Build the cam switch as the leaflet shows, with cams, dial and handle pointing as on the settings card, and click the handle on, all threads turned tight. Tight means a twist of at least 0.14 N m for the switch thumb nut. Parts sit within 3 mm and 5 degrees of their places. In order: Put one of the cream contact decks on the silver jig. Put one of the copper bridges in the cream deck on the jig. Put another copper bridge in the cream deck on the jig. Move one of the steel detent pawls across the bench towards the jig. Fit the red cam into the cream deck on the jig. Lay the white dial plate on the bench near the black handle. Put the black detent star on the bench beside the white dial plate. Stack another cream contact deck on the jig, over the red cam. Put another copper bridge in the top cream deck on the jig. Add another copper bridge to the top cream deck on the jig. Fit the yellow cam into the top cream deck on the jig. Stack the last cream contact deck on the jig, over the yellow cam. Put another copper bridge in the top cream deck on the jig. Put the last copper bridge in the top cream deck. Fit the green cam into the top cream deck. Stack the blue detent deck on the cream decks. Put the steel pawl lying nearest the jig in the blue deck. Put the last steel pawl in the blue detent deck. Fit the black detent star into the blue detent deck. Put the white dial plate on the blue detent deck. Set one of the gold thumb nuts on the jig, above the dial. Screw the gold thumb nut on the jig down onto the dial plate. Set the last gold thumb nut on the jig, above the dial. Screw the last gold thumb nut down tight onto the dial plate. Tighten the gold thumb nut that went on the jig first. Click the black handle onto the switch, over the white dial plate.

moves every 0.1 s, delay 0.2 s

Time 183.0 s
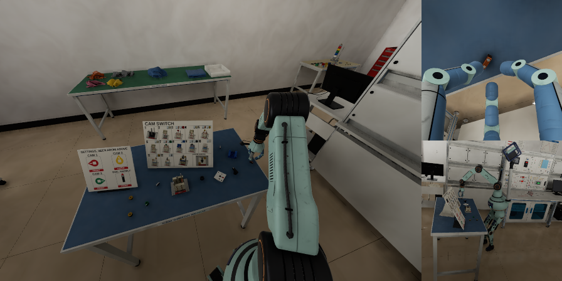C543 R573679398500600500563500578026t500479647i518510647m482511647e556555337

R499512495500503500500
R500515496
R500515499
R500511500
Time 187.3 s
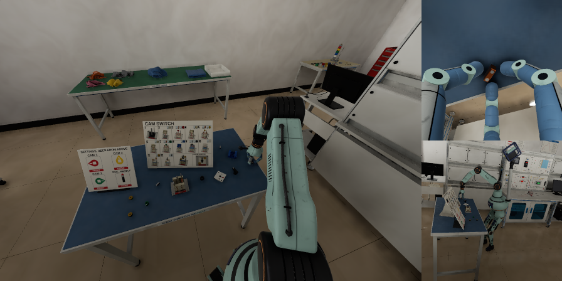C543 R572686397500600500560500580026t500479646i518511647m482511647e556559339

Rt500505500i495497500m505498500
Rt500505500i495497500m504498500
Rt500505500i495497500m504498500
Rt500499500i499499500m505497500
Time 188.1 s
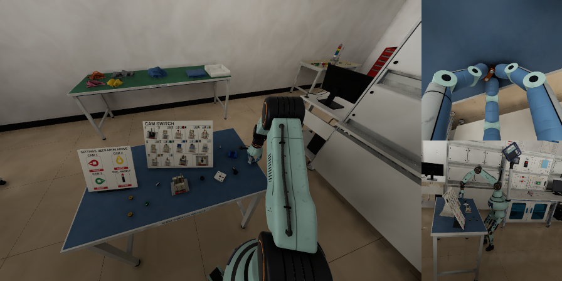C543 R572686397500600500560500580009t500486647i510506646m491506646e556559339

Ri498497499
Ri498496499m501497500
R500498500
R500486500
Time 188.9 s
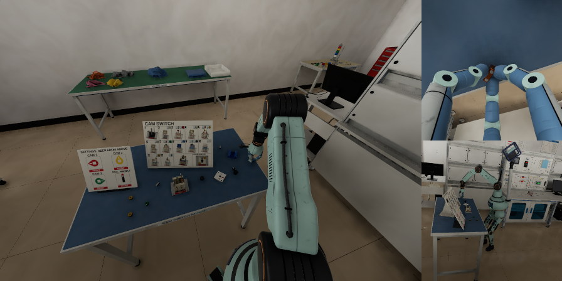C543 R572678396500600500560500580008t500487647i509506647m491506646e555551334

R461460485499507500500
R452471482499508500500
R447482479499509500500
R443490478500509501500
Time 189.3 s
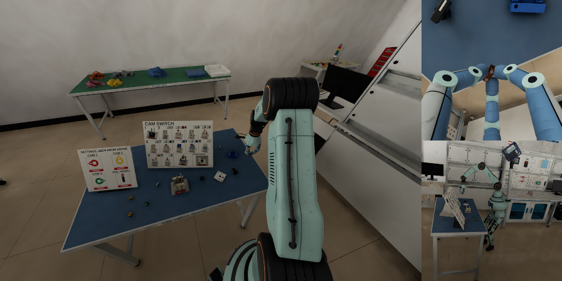C543 R558658391501600501568499573008t500487647i509506647m490506646e546538324

R443496478500509501500
R444499478499509501500
R442500477499510501500
R442500478500510501500
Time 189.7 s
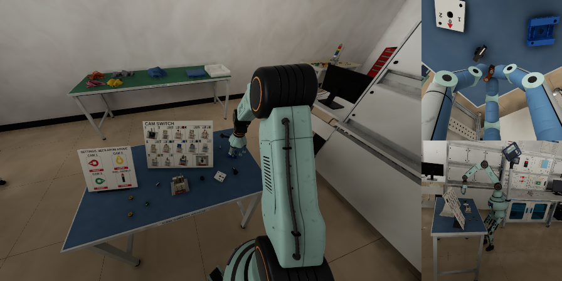C543 R533654382501600501578499563008t500487647i509506647m490506646e535532316

R443501478500510501500
R443500478500510501500
R443500478499510501500
R443500478499509501500
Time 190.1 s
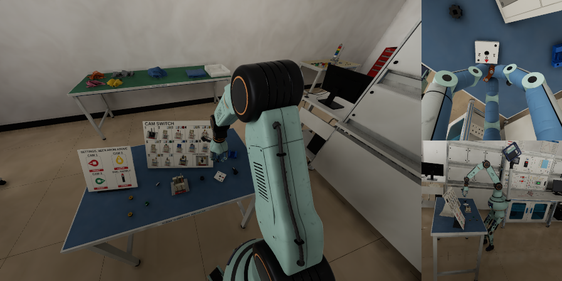C543 R508654372501600501586499550008t500487647i509506647m490506646e524531311

R443501478500509500500
R442500478500508500500
R442500478500508501500
R445501478500507501500
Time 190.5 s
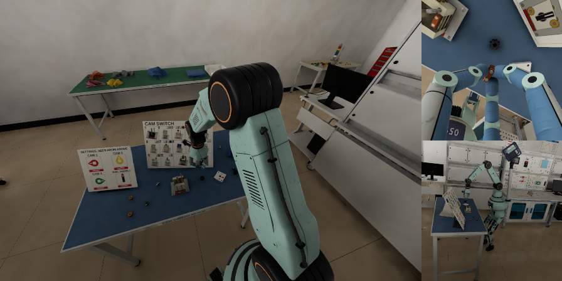C543 R483654362501600500593499538008t500487647i509506647m490506646e514532307

R448503479499506501500
R460508484499505501500
R475512490500503501500
R489508497
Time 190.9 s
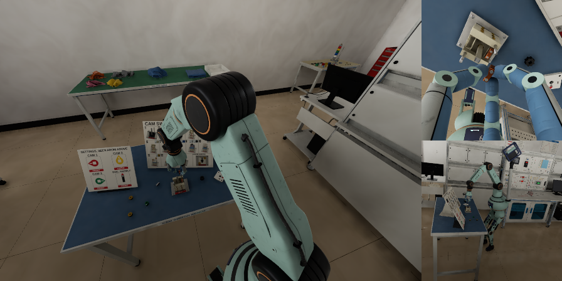C543 R460655353501600500596499528008t500487647i509506647m490506646e503536305

hold
R501500500
hold
R500501500
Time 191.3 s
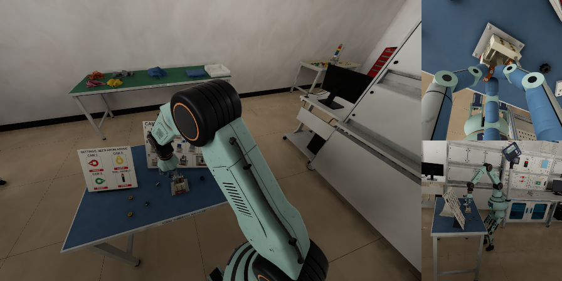C543 R455658351501600500596499527008t500487647i509506647m490506646e501537305

R501502500
R502505500500501501500
R502514500
R500522500
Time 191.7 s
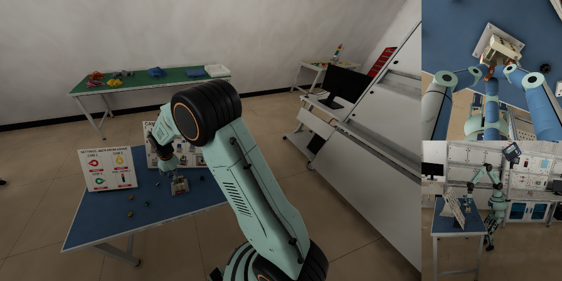C543 R456659351500600500597500526008t500487647i509506647m490506646e502538306

R499526500
R500525500
R500516500
R500507500500500500500t500504498i499497499
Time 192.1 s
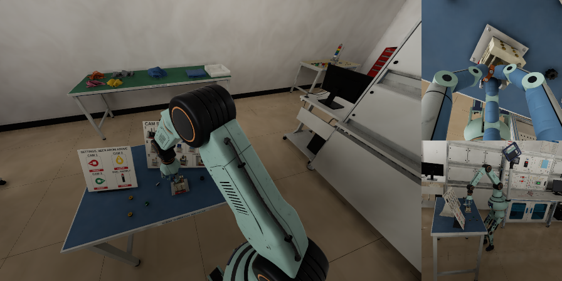C543 R456668351500600500597500526008t500487647i509506647m490506646e498543309

Rt500501500i500499500m500499500
Rt500499500i501501500m499501500
Rt500497500i503502500m497502500
hold
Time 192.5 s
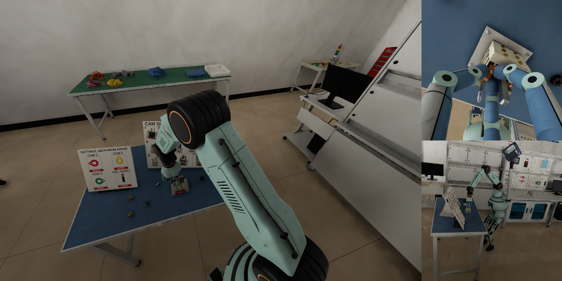C543 R456671351500600500597500526008t500485648i509506647m491506646e497544310

hold
Rt500498500i505502501m495502501
Ri505502501m495503501
Ri506502501m494503501
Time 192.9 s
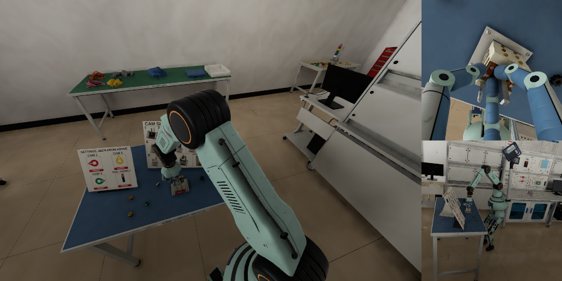C543 R456671351500600500597500526013t500483647i511507646m489507645e497544310

hold
Ri506502502m494502502
R500500500i506502502m494502502
R500498500t500498500i509504502m492503503
R500495500i509504502m492503503
R500492500t500499499
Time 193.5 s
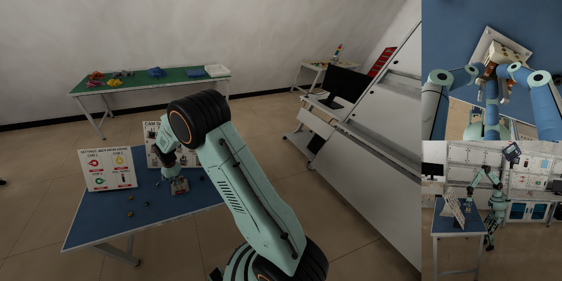C543 R456670351500600500597500526022t500481647i516509646m483510646e498543310

Ri501500500m499500500
R500498500i497499499m503498499
Ri496498499m504498499
hold
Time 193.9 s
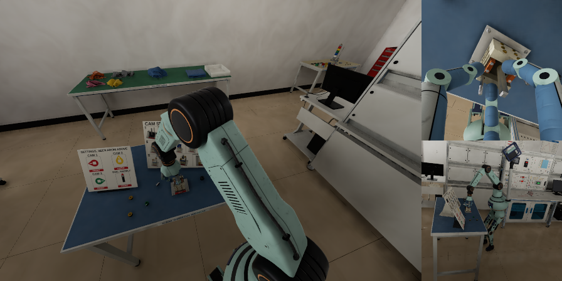C543 R456668351500600500597500526026t500481646i519511647m481511647e498542309

R500498500
R500485500
R500471500
R500462500
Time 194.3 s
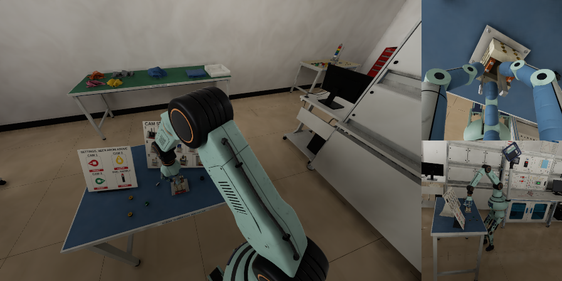C543 R456664351500600500597500526023t500481646i517510647m483509647e500541308

R496460497500498499500t500497500i502501500m498502500
R477472485500493499500
R457489472500487500500
R447500465500483500500
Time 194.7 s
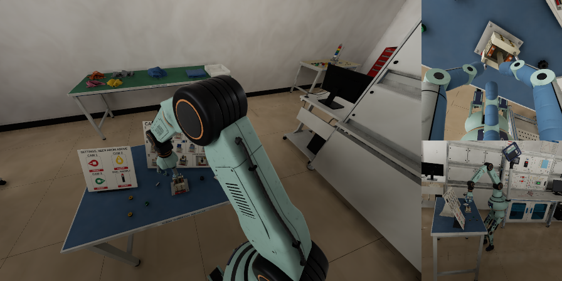C543 R451651348500600500595500530026t500479646i518510647m482511647e502535302

R448506465499480500500
R454520469499479500500
R460534473500479500500
R471548481500480501500
